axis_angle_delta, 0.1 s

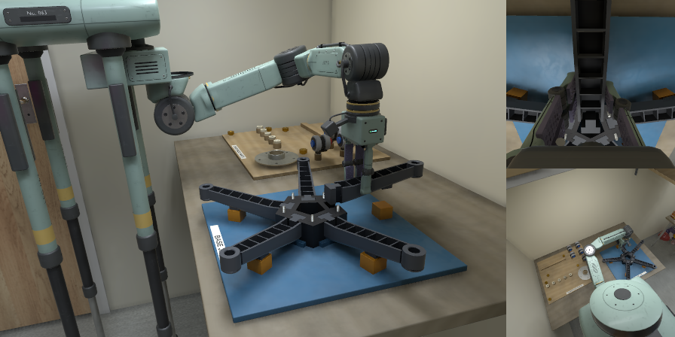R 574 -414 104, 0 -1 -100, -2 -100 1, 35. Base. Camera 181 -1066 419, 23 91 -35, 96 -26 -6

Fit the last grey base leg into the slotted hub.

position: 0.0 0.0 -0.3; rotation: 0.19 -0.98 0.07 0.1; gripper: 0.0
base: 0.0 0.0 0.0
